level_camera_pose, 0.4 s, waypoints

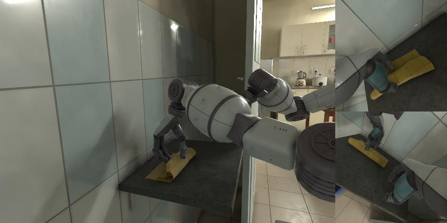R 259 263 863, -1 100 1, -93 -1 35, 41, tips 21 27 154, 33 89 155, 9 88 154. L 13 305 756, 24 96 -12, 88 -27 -40, 48, tips 22 -24 153, 33 -92 155, 9 -92 155. Base. Camera 356, -1 17 98, 100 4 0
R565566466499600501407499535041t500500500i500500500m500500500 L503576439524596488588473460048t500500500i500500500m500500500 B500500500

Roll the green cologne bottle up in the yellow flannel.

R565566466499600501407499536041 L505578438497600501591503459048t500500501
